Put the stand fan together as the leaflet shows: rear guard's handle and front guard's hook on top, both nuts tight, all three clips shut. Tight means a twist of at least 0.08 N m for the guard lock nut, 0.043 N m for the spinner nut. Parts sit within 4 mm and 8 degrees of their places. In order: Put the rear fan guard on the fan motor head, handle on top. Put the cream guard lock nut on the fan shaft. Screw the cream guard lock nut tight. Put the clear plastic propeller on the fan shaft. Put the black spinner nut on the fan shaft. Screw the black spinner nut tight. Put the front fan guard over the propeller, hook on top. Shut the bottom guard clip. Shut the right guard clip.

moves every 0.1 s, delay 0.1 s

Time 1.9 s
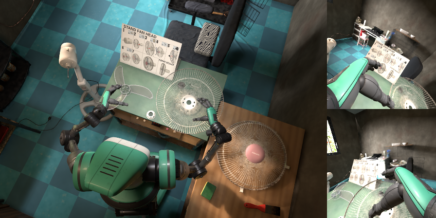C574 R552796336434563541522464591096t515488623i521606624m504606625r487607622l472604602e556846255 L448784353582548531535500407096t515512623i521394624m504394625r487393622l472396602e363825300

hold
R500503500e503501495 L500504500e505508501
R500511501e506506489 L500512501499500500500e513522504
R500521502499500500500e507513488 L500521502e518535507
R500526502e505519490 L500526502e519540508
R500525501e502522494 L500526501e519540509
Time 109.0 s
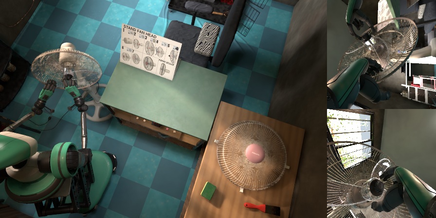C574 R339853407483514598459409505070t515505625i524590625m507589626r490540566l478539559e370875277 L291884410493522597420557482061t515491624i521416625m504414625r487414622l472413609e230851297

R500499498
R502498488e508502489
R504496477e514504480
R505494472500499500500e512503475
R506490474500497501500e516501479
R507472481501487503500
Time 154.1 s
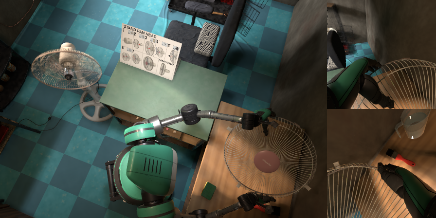C574 R643811231564535568534567434020t559594583i531624613m505633620r480626613l454611595e557841186 L640769310557575467454496411096t515511623i521398625m504397625r487397622l473398604e541790327

R487475502513505492500e496507502 L494454471510508493500i499501501
R488474502513505492500 L494455471510507493500
R489474502513505492500 L494456469511508492500
R490476503512505492500 L494462472509507493500
R494483504 L496479482505504496500
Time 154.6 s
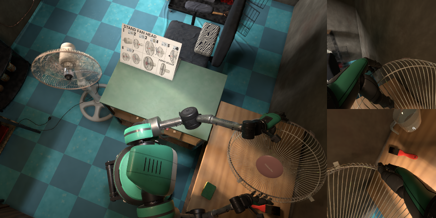C574 R639800229575513565535575444020t559594583i531624613m505633620r480626613l454611595e555845187 L637744298563573474445520419096t516511623i521397625m505397625r487397622l473398604e540776318

Lm500531498
Rl501496503
Lt499494501
R498492505 Lm501530498
L499502493
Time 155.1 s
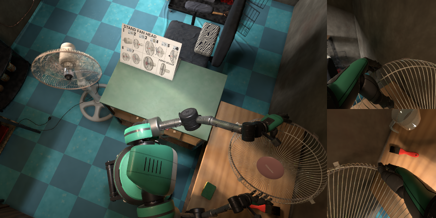C574 R638799229577509563536576446020t559594583i531624613m505633620r480626613l454611595e554846188 L637740296565572476444523421096t515511623i520397625m504397625r487397622l473398604e539773316

hold
hold
Li501501501
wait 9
Lt500494501
hold
hold
Lm501529498
Li500500499
hold
hold
Li500499499
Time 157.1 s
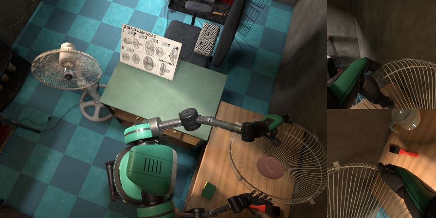C574 R638799229577509563536576446020t559594583i531624613m505633620r480626613l454611595e554846188 L637740296565572475444523421096t515511623i521398625m504397625r487397622l473398604e539773316

Li500498499
Li500497499
Li500497498
L499503494500501501500i500496498
Li500496498
Li500495498
Li500494497
Li500494497
Li500496498
Rr501493504 Li501500500
Li500501501
Lm500529498
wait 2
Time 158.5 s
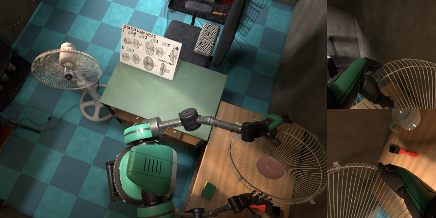C574 R638799229577509563536576446020t559594583i531624613m505633620r480626613l454611595e554846188 L637740296564573476444523421096t515511623i521397625m504397625r487397622l473398604e539772316

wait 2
Lm502529498 B499501501
Lt501494501 B498502502
B496503503
L499503495 B495503504
B495504504
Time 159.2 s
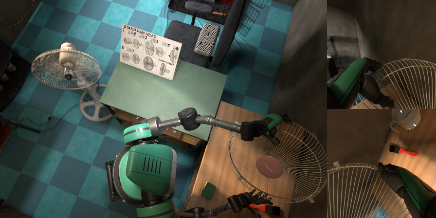C574 R637799231576509564536576446020t559594583i531624613m505633620r480626613l454611595e554846189 L636740298564573476444523420096t515511623i521397625m504397625r487397622l473398604e537772317

Li500501501 B494505505
B493506506
B493506507
Ri500494503 B492506507
Lt500494501 B491506507
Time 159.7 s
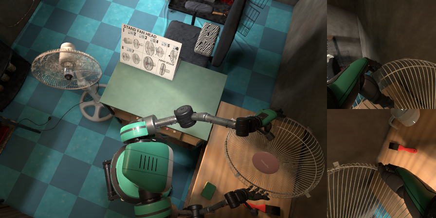C574 R634799236575509565537576447020t559594583i531624613m505633620r480626613l454611595e551846193 L630740303565573477446523419096t515511623i521397625m504397625r487397622l473398604e532773320

L500503493 B492506507
Ri499494503 B492507507
B492507507
Lt499494501 B492506507
B493505506
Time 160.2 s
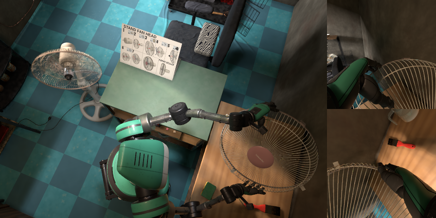C574 R629799243573509567538576447020t559594583i531624613m505633620r480626613l454611595e547846197 L624740310565573479448523418096t515511623i521398625m504397625r487397622l473398604e525773324

Rr502493504 B493505505
B494505505
B494504505
Rr501493504 Lm500529498 B496504504
Lt500494501 B497503503
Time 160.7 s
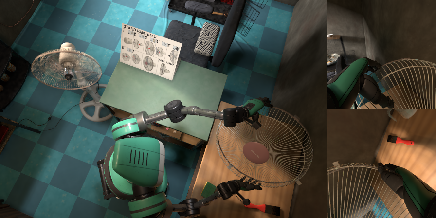C574 R625799248572509569540576448020t559594583i531624613m505633620r480626613l454611595e544846201 L619740315566573480449523417096t515511623i521398625m504397625r487397622l473398604e519772327

B498502502
hold
Li500500499
Lt501494501i500500499 B499501501
B497502502
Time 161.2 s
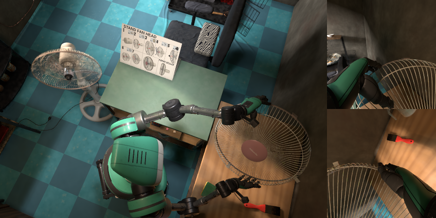C574 R624799250571509569540576449020t559594583i531624613m505633620r480626613l454611595e544846202 L617740316566573481450523417096t514511623i521398625m503397625r487397622l473398604e518772328

Li500499499m502528498 B496503503
Li500498499 B495504504
Li500497498 B494504505
Li500496498 B494505506
Li500495498 B493505506
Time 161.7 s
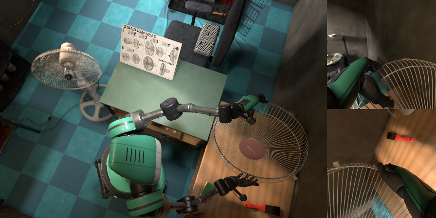C574 R621799253571509570541576449020t559594583i531624613m505633620r480626613l454611595e542846204 L614740320566573482451523416096t515511623i521398625m504397625r487397622l473398604e514772330

Li500495498 B492506506
Li500494497 B492506507
Li500494497 B492507507
B492507507
Li500501500 B492507507
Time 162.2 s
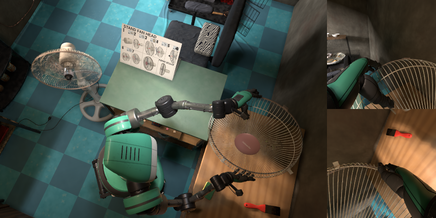C574 R616799259569509572542576450020t559594583i531624613m505633620r480626613l454611595e538846208 L607740325567573483453523415096t515511623i521395625m505397625r487397622l473398604e508772333

Lm500529498 B492506507
B492505506
Li500499500 B493505506
Li500499500 B494505505
B496504504
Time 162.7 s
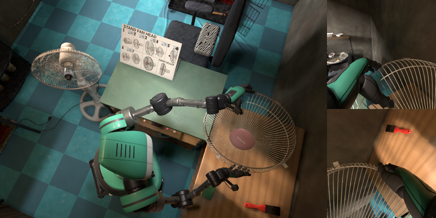C574 R611799265567509574543576451020t559594583i531624613m505633620r480626613l454611595e534846212 L600740331567573485455523414096t515511623i521397625m504397625r487397622l473398604e501772337

Li500501500 B497503503
B497502502
hold
B499500501
B499501501
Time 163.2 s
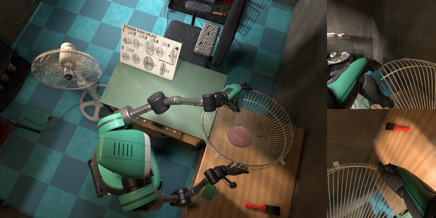C574 R609799267566509574543576451020t559594583i531624613m505633620r480626613l454611595e533846214 L598740333567573485456523413096t515511623i521397625m504397625r487397622l473398604e498773338

B498502502
B497503503
Rl502496503 B496503504
B495504504
Li500501501 B494505505
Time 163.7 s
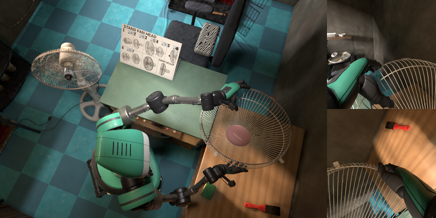C574 R607799270566509575544576452020t559594583i531624613m505633620r480626613l454611595e531846216 L596740335567573486457523413096t515511623i521397625m504397625r487397622l473398604e496772339

Rl501496503 B493506506
B492506507
B492506507
Li500502500 B492506507
B492506507
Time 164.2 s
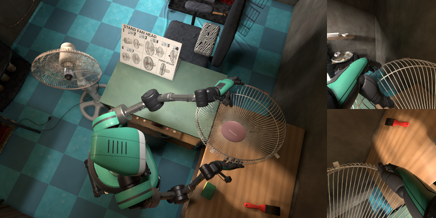C574 R602799275564509576545576453020t559594583i531624613m505633620r480626613l454611595e528846219 L589740341568573487459523412096t515511623i521397625m504397625r487397622l473398604e489772342

B492507507
B492507507
B492506506
Li500503501m502529498 B493505506
Li500504501 B494504505
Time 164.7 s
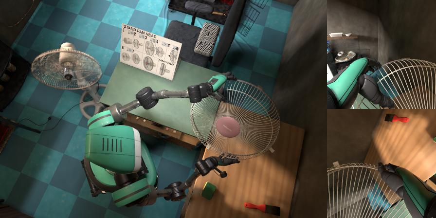C574 R597799281562509578546576454020t559594583i531624613m505633620r480626613l454611595e523846223 L582740346568573489461523411096t515511623i521397625m504397625r487397622l473398604e482772345

Li500505502 B495504505
Li499506502m501529498 B496503504
Li499507502 B497503502
B498502501
Li499507501
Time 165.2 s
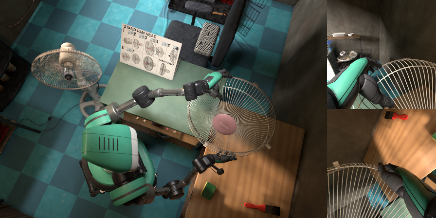C574 R593799284561509579547576455020t559594583i531624613m505633620r480626613l454611595e521846225 L577740349568573490462523410096t515511623i522398626m505397625r487397622l473398604e478772347

B499500501
Lm500528498 B498501502
Lt500494501i499507502 B497502503
Li499508502 B496503503
Li499509502 B495504504
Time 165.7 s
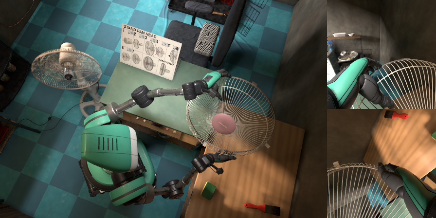C574 R592799285560509579547576455020t559594583i531624613m505633620r480626613l454611595e520846226 L576740350568573491463523410096t515511623i521399625m504397625r487397622l473398604e476772347

Li499510502 B494505505
B493506506
Rr500493504 Li499510502 B493506507
Lm501527499 B492506507
Rr501493504 Li499511502 B492506507
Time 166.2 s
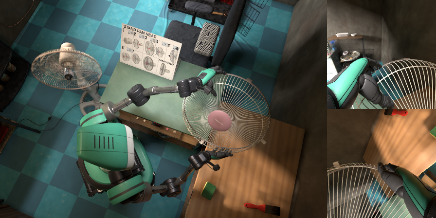C574 R588799290559510580548576456020t559594583i531624613m505633620r480626613l454611595e517846229 L570740354568572492465523409096t515511623i521400626m504398625r487397622l473398604e470772349

B492506507
Rr501493504 Li499511502m502527499 B492506507
Lt500493501i499511502m502526499 B492507507
Li499512502 B492506506
B493506506
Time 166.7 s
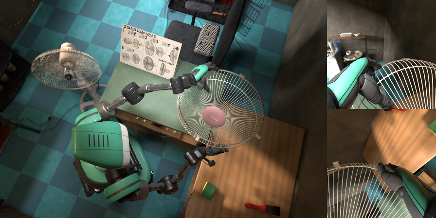C574 R582799295557510582549576457020t559594583i531624613m505633620r480626613l454611595e512846233 L562740359569572494467524409096t515512623i521400626m504398625r487397622l473398604e463772352

B494505506
B495504504
Lm502525499 B495503503
B496503503
Li499511502
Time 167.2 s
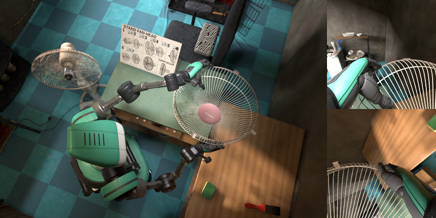C574 R577799299555510583550576458020t559594583i531624613m505633620r480626613l454611595e509846235 L557740363569572495469523408096t515512623i521400626m504398625r487397622l473398604e457772353

Lm501524499
B499501501
B498501502
Lm502524500 B497502502
Lm502523500 B496503503
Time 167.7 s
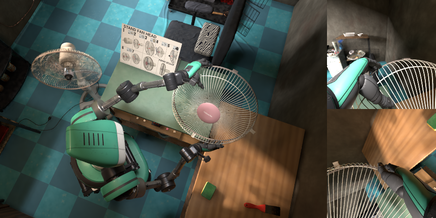C574 R576799300555510583550576458020t559594583i531624613m505633620r480626613l454611595e508846236 L555740364569573496469523408096t515511623i521400626m504398625r487397622l473398604e455773354

B495504504
B494505506
B494506506
B493506506
Lm501523500 B492506507
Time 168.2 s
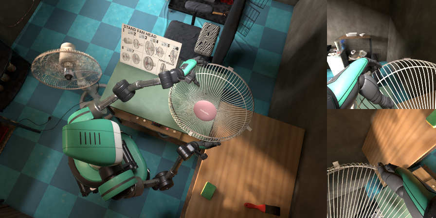C574 R572799304553509584551576459020t559594583i531624613m505633620r480626613l454611595e505846239 L550740367569572497471523407096t515511623i521400626m504398626r487397622l473398604e450772355

Lm501522500 B491506507
B492506507
B492507507
B492507507
B493506506
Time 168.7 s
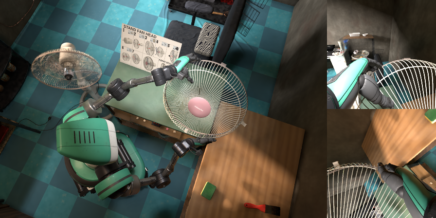C574 R565799309551509585552576461020t559594583i531624613m505633620r480626613l454611595e500846242 L542740371569572499473524407096t515511623i521400626m504398626r487397622l473398604e443772357

Lm501521499 B494505506
B494504505
B495503504
B497503503
B498502502
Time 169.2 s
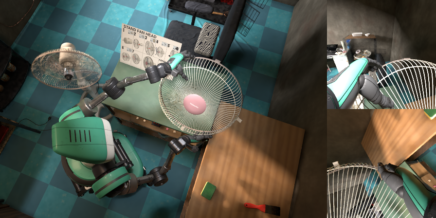C574 R560799312550509586553576461020t559594583i531624613m505633620r480626613l454611595e496846245 L535740375569572500475523406096t515511623i521400626m504398625r487397622l473398604e437772359

hold
Lm501520500 B499500500
B498501501
B497502502
B496503503
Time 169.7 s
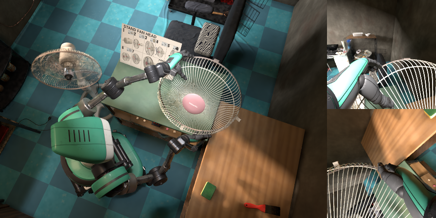C574 R559799313549510587553576462020t559594583i531624613m505633620r480626613l454611595e495846245 L534740375569573500476523406096t515511623i521400626m504398625r487397622l473398604e435772359

B495504504
B494505506
Lm502519499 B494505506
B493506506
B492506507
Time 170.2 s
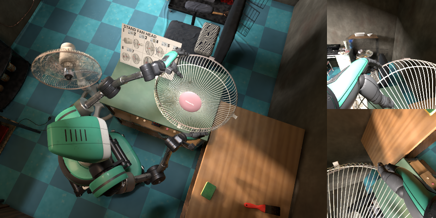C574 R555799317548509587553576463020t559594583i531624613m505633620r480626613l454611595e492846247 L529740378569572501477523405096t515511623i521400626m504398625r487397622l473398604e430772360

B492507507
B492507507
Lm502519500 B492507507
B492506507
B492505506
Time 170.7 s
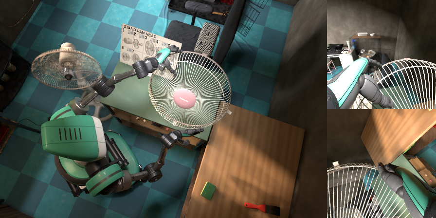C574 R548799321545509589554576464020t559594583i531624613m505633620r480626613l454611595e487846251 L520740383569572503480523405096t515511623i521400626m504398625r487397622l473398604e422772362

B493505506
B494505506
Lm501518500 B495504504
B496503503
B497503503
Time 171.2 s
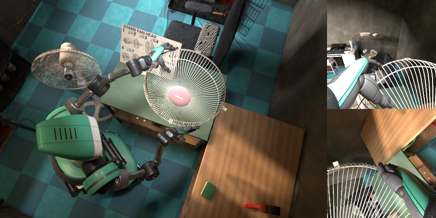C574 R542799325544509589555576465020t559594583i531624613m505633620r480626613l454611595e483846253 L513740386569572504482523404096t515511623i521400626m504398625r487397622l473398604e416772362

hold
hold
B499500501
B498501502
B497503502
